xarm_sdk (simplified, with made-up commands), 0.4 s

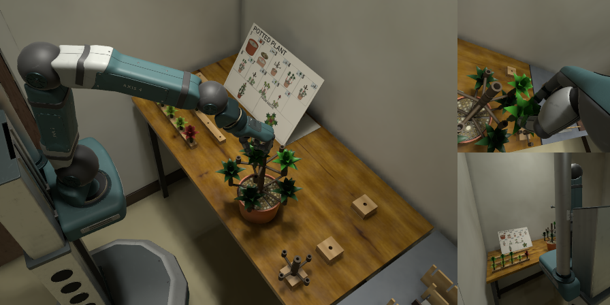R 492 -224 1129, 0 1 -100, 87 -49 -1, 10, tips 18 29 124, 15 63 125, 7 45 62. Base. Camera 104 -806 1976, 29 56 -77, 88 -47 0
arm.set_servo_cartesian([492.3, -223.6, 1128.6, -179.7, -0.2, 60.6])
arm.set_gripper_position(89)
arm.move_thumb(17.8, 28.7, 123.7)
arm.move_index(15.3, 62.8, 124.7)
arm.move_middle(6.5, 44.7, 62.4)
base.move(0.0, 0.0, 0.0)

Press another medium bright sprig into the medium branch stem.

arm.set_servo_cartesian([490.0, -231.9, 1113.3, -179.7, 0.3, 60.1])
arm.set_gripper_position(0)
arm.move_thumb(17.3, 51.6, 115.7)
arm.move_index(19.8, 38.8, 115.2)
arm.move_middle(6.5, 45.2, 61.9)
